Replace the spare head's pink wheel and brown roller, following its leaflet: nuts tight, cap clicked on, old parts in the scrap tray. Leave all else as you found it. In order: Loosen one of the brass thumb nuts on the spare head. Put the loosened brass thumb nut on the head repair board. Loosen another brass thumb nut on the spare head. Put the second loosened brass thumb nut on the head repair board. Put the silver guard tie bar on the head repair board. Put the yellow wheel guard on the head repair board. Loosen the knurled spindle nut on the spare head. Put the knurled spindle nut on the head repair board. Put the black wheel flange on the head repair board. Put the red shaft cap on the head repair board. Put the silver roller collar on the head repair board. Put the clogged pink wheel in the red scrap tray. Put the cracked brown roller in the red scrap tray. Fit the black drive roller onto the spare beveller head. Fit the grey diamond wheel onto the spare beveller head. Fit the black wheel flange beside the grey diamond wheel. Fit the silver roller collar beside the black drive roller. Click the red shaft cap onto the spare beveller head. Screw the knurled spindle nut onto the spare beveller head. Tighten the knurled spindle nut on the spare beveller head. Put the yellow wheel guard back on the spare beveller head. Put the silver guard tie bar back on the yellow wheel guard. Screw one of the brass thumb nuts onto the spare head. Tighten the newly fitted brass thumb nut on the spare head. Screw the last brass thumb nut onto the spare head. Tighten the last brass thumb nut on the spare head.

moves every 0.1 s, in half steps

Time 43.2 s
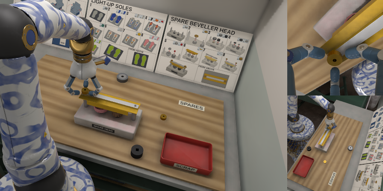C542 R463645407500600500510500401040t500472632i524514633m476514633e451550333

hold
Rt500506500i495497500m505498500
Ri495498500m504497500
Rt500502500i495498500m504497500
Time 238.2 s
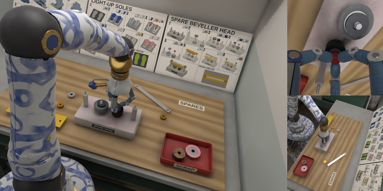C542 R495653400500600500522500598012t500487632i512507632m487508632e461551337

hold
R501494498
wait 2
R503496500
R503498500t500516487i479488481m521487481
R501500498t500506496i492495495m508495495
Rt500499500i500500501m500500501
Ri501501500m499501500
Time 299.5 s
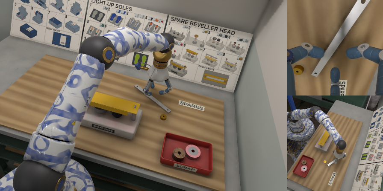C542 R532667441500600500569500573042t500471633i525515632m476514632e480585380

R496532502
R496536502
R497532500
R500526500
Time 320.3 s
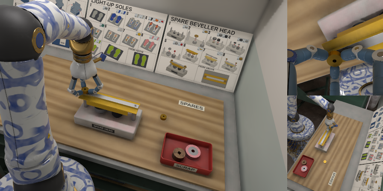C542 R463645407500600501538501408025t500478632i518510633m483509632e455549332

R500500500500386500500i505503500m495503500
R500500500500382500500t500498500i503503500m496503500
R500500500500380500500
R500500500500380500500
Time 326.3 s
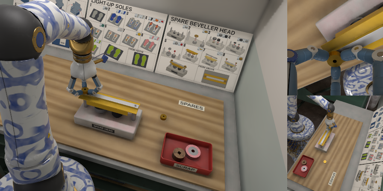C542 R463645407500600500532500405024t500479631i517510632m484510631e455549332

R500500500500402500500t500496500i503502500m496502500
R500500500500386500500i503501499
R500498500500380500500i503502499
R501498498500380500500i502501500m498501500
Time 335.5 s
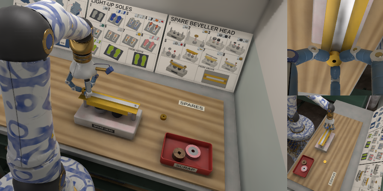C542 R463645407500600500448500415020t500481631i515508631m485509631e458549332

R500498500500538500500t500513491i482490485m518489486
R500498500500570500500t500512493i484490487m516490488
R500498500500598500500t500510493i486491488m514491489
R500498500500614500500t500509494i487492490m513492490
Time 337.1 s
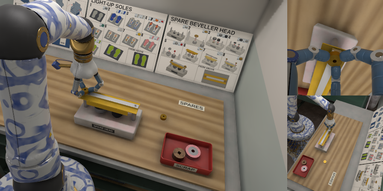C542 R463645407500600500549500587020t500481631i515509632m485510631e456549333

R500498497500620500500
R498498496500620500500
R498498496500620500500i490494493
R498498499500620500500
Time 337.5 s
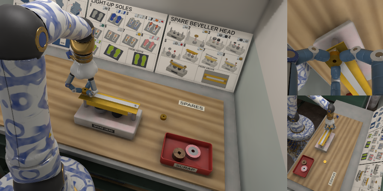C542 R463645407500600500596500529020t500481631i515509632m485510631e456549333

R498498499500622500500
R498498499500622500500
R498498499500620500500
R497498500500618500500
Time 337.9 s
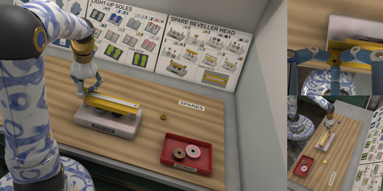C542 R463645407500600500576500435020t500481631i515508631m485509631e455549333

R497498500500610500500t500505497i493495495m506494495
R499498502500586500500t500502499i497498498m502498498
R499498502500554500500t500499500i501500500m499500500
R499498502500510500500t500498500i501501500m499501500
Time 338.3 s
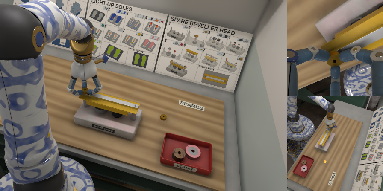C542 R463645407500600500524500403021t500480631i515509632m484510631e455549333

R500498500500470500500t500498500i502501500m498501500
R500500500500432500500t500497500m498501500
R500500500500402500500t500496500i505502500m496502500
R500500500502386501500t500497501i506503500m496502501
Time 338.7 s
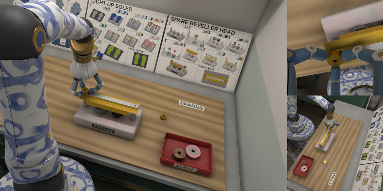C542 R463645407500600500554500416026t500478631i517510632m483511632e455549333

R500498500502382501500t500498501
R500498500500380500500i502501501m498501501
R500500500500378500500
R500500500500378500500m499500500
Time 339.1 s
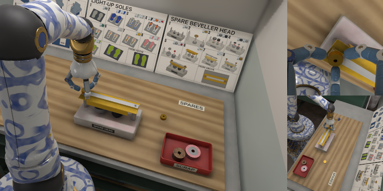C542 R463645407500600500600500498034t500475632i523513633m479513633e456549333

R500500500500380500500
R500500500500380500500
R500500500500380500500
R500498500500380500500
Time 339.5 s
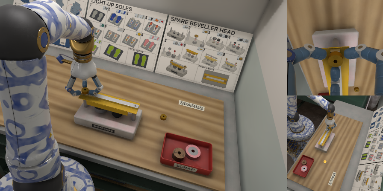C542 R463645407500600500566500575035t500475632i522512633m478513632e456549333

R502498501500378500500
R500500500500378500500
R500500500500380500500
R500500500500380500500
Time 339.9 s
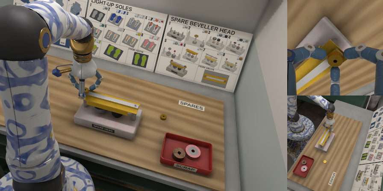C542 R463645407500600500494500600035t500475632i522512633m478513632e457549333

R500500500500380500500
R500500500500380500500
R501500498500380500500
R500500500500380500500
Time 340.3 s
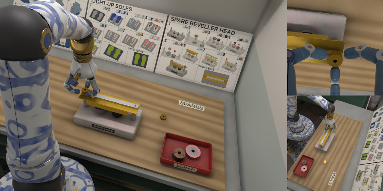C542 R463645407500600500419500559035t500475632i522512633m478513632e458549333

R500498500500380500500
R500498500500380500500
R501500498500378500500
R500500500500382500500
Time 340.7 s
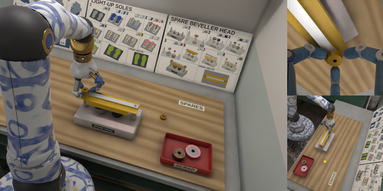C542 R463645407500600500406500465035t500475632i522512633m478513632e458549333

R500500500500390500500t500503500i497499500m502499500
R500500500500414500500t500505500i495498500m504498500
R500500500500444500500
R500498500500472500500t500503500i496497499m504497500
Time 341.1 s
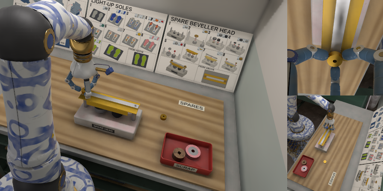C542 R463645407500600500445500416027t500479632i519511633m481511632e459549333

Rt500500501i499499499m501499500
Rt500504497i492495495m508495495
R500500500t500513491i482490486m518490486
R500500500502504501500t500513491i482490486m519489485
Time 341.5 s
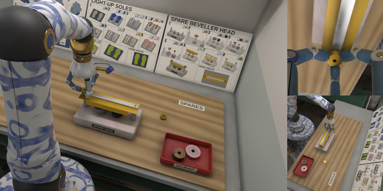C542 R463645407500600500448500414020t500481631i515509631m484509631e459549333

R500498500502518501500t500509495i487493491m513492491
R500498500500540500500i486492490m514492490
R500500500500572500500i486492491
R500500500500596500500t500508495i487493491m513492491
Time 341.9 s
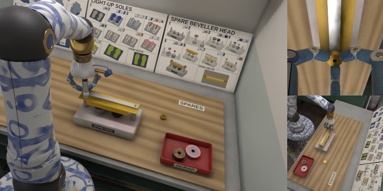C542 R463645407500600500426500433020t500482631i515508631m485509631e458549332

R500500500500610500500
R502500501500612500500
R503500500500612500500
R503500500499614502500e490502502
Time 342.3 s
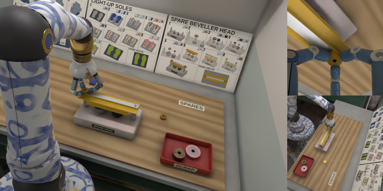C542 R463645407501600500400501507020t500482631i515508631m485509632e458549332

R501500498499614502500t500507496i488494492m511493492
R501500498500612500500i489494493
R501500498500612500500t500506496m510493493
R501500498500614500500
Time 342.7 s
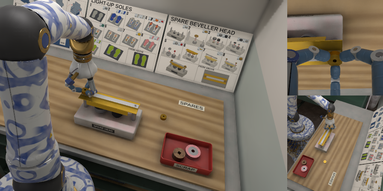C542 R463645407500600500437500578020t500482631i515509631m484509632e457550333

R501500498500614500500i490494493
R501500498500612500500
R501500498500612500500
R500500497500612500500m509494493
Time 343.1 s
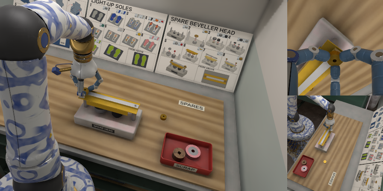C542 R463645407500600500514500599020t500481631i515508631m485509631e456550333

R500500497500614500500
R500500497500612500500
R500500497500612500500
R500500497500614500500
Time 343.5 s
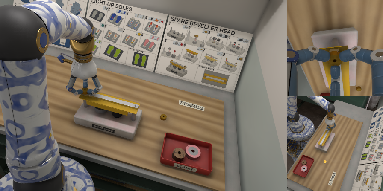C542 R463645407500600500582500557020t500481631i515508631m485509631e456550333

R500500497500612500500i489495493m509493493
R500500497500608500500
R498500499500584500500
R498500499499562502500t500507496i488495492m510492493
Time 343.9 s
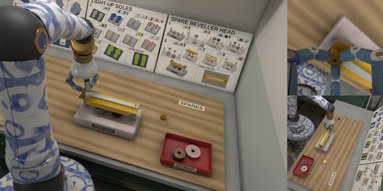C542 R463645407500600501599500486020t500481631i516508631m485510631e456549332

R498500499499556502500
R500500500500560500500t500505497i489497494m507493494
R500500500500562500500t500504498i490498495m505493496
R500500500498562499500t500505497i489498494m506493495
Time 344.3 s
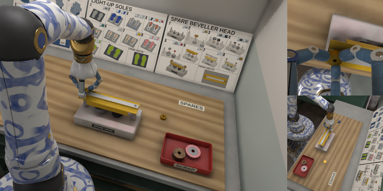C542 R463645407500600501587501451020t500481631i516507631m485510631e456549332

R500500500498562499500t500507497i487497493m508492494
R500500500500562500500t500507496i487497492m508491493
R500500500500562500500i486498492
R498500499500558500500
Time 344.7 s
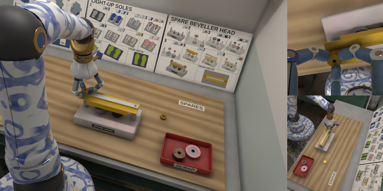C542 R463645407500600500557500418020t500481632i517505631m486510631e455550333

R498498499500538500500
Ri485503493m506489493
hold
Rt500505497i485505493m505488494
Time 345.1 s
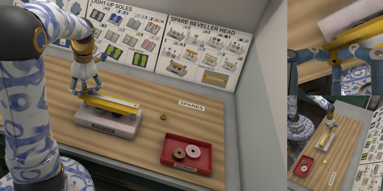C542 R463645407500600500538500407021t500481632i517504631m486512631e455550332

Rt500504498i490501495m505494496
Rt500501500i496501499m502497499
Rt500499500i501500500m500501500
Rt500499500m499501500
Rt500498500i502501500m498501500
R500500500t500498500i502502500m497501500
Rt500495500i505505500m495501500
Ri503506501m495501501
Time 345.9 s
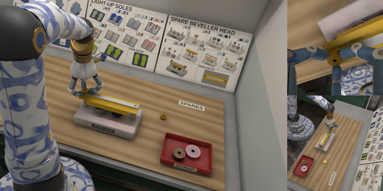C542 R463645407500600500538500407029t500476632i521506631m482513631e455549332

Ri502506501m495500501
Ri500504501
R500500500500494500500i500503501
R500500500500466500500
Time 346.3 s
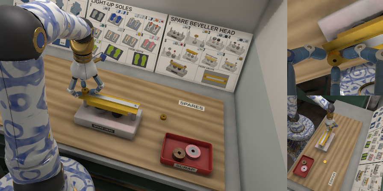C542 R463645407500600500542500409034t500475632i522512632m479513632e455549332

R500500500500436500500
R500500500500416500500t500500501
R500500500500408500500t500503501i497499500m502498500
R500500500500410500500t500505500i495498500m504497500
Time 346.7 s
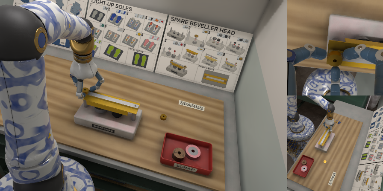C542 R463645407500600500582500443034t500475633i522512633m479513632e455549333

R500498500500420500500t500505500
R501498498500450500500t500504500i496498500m504497500
R500500500500484500500t500503500
R500500500500522500500t500504496i492495494m508495495
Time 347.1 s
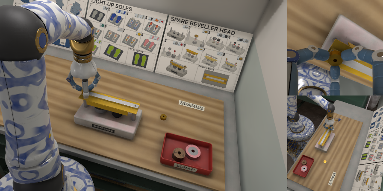C542 R463645407500600500597500477024t500480633i517510633m483510632e456549332

R500500500500548500500t500510493i484490488m514492489
R500500500500560500500t500508494i486492490m512493491
R500498500500562500500t500508495i486493490
R500498500500564500500t500509495i484494490m511490491
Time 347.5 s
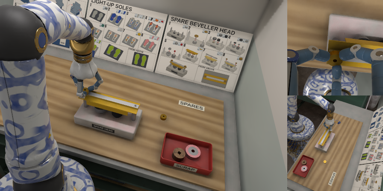C542 R463645407500600500578500437020t500481631i517506631m487512631e456550333

R500498500500564500500t500509494i483495489m511488490
R500498500500562500500t500510494i482497489m510486490
R502498501500558500500
R502498501500538500500t500508494i483499490m507486491
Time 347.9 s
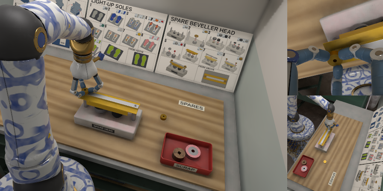C542 R463645407500600500549500413021t500481632i517505631m488513631e455550333

Rt500507495i484501491m506485492
Rt500506496i485502493m504485493
Ri486503493m504485493
Rt500505497i492498495m505491495
Rt500502499i497499499m502497499
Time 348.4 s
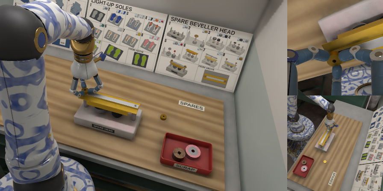C542 R463645407500600500543500410020t500481631i515507631m486512631e455550333

Rt500499500i501499500m501501500
R498500499500502500500t500499500i502500500m500501500
Rt500498500i502501500m498501500
R500500500t500498500i502501500m497501500
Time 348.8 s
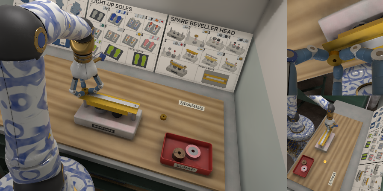C542 R463645407500600500543500409024t500479632i518507632m486514632e455549333

Rt500495500i505503500m494501500
Rt500497500i504505500m494500500
Ri503504501m495499501
Rt500500501i501503501
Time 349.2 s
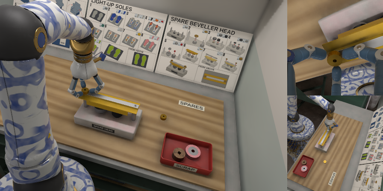C542 R463645407500600500542500409033t500475632i522511632m480514632e455550333

R500498500m498499501
R500486500i500501500
R503474500t500498500i502502500m497500500
R511470499500498500500t500497500
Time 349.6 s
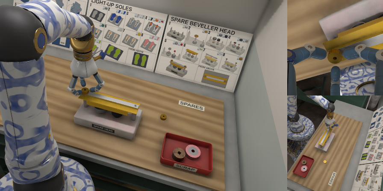C542 R463642407500600500542500409035t500475633i522512632m478513633e456549332

R523472501500494500500
R544476504500482500500i501501500
R564480505500466500500
R578488504500442500500
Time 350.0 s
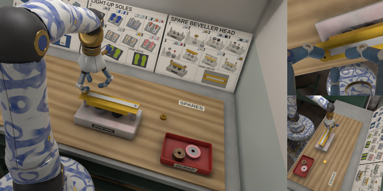C542 R472637408500600500554500416039t500472633i524514632m476514632e457549331

R587494503501420498500e505504522
R588500505501408498500
R585502505501404498500
R584508504500402500500
